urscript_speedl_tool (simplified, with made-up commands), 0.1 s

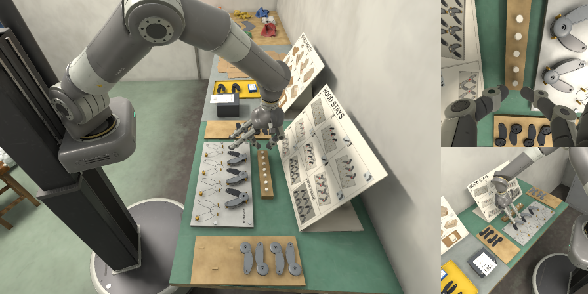R 132 608 655, -2 100 0, -100 -2 4, 19, tips 0 -22 176, 30 124 157, 0 20 178, -30 124 158. Base. Camera 1485, -4 68 73, 100 6 0

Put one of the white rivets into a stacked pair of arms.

speedl(in_tool([0.007, -0.001, 0.037, 0.00, 0.00, 0.00]), a=5)
rq_move(221)
set_thumb([0.000, 0.000, 0.000])
set_index([0.000, 0.000, 0.000])
set_middle([0.000, 0.000, 0.000])
set_ring([0.000, 0.000, 0.000])
set_base([0.000, 0.000, 0.00])
